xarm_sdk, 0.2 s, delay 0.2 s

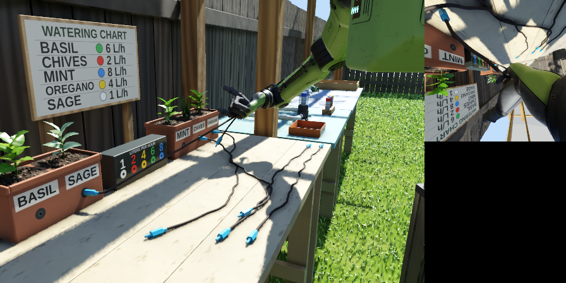R 345 -587 212, 90 18 41, 15 74 -65, 54, tips 15 0 124, 15 94 125, 6 44 74, -10 40 66. Base. Camera 308 523 370, 7 -96 -26, -100 -7 0
arm.set_servo_cartesian([344.8, -587.4, 212.4, -57.9, 39.8, -56.9])
arm.set_gripper_position(482)
arm.move_thumb(15.2, -0.4, 124.5)
arm.move_index(15.5, 94.3, 125.5)
arm.move_middle(6.2, 43.7, 74.4)
arm.move_ring(-9.9, 39.9, 65.9)
base.move(0.0, 0.0, 0.0)

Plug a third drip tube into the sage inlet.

arm.set_servo_cartesian([342.2, -589.3, 212.6, -58.1, 39.8, -56.8])
arm.set_gripper_position(475)
arm.move_thumb(15.5, -1.1, 124.7)
arm.move_index(13.8, 93.2, 125.5)
arm.move_middle(6.5, 43.4, 74.0)
arm.move_ring(-9.9, 39.9, 66.0)
